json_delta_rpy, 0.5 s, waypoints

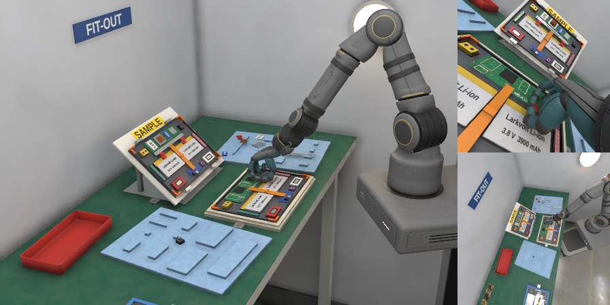R 425 -176 20, 10 11 -99, 77 -64 1, 0, tips 15 29 90, 19 45 91, 6 37 52. Base. Camera 716 1253 764, -13 -90 -41, -99 15 -3

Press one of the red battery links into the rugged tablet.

{"arm": {"position": {"x": -1.1, "y": 0.6, "z": -13.0}, "rotation": {"roll": 0.2, "pitch": 0.3, "yaw": -0.1}, "thumb": {"thumb_x": 1.8, "thumb_y": 9.2, "thumb_z": -3.4}, "index": {"index_x": -1.3, "index_y": -7.6, "index_z": -3.1}, "middle": {"middle_x": 0.0, "middle_y": 0.0, "middle_z": -0.1}}, "base": {"forward": 0.0, "left": 0.1, "turn_left": 0.0}}
